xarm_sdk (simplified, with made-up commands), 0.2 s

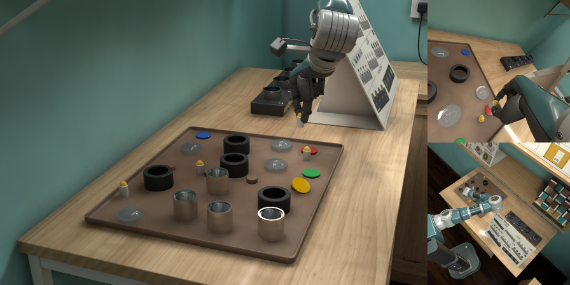R 219 -464 98, 0 -1 -100, -64 -77 0, 4, tips 15 33 124, 17 57 125, 6 45 62, -10 43 55, -22 42 51. Base. Camera 1167 64 494, -71 -58 -39, -62 78 -3
arm.set_servo_cartesian([219.0, -463.9, 98.2, 179.8, -0.5, -39.6])
arm.set_gripper_position(33)
arm.move_thumb(15.2, 32.5, 123.8)
arm.move_index(16.8, 57.4, 125.3)
arm.move_middle(6.4, 45.2, 62.3)
arm.move_ring(-10.0, 43.3, 55.5)
arm.move_little(-22.1, 42.3, 50.6)
base.move(0.0, 0.0, 0.0)

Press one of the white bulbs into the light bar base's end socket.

arm.set_servo_cartesian([200.9, -481.6, 108.3, 179.5, -0.3, -48.8])
arm.set_gripper_position(0)
arm.move_thumb(16.4, 47.1, 119.1)
arm.move_index(18.0, 43.0, 119.9)
arm.move_middle(6.3, 45.2, 62.3)
arm.move_ring(-10.3, 42.7, 55.6)
arm.move_little(-21.5, 41.9, 51.0)
base.move(0.1, -0.1, 0.0)
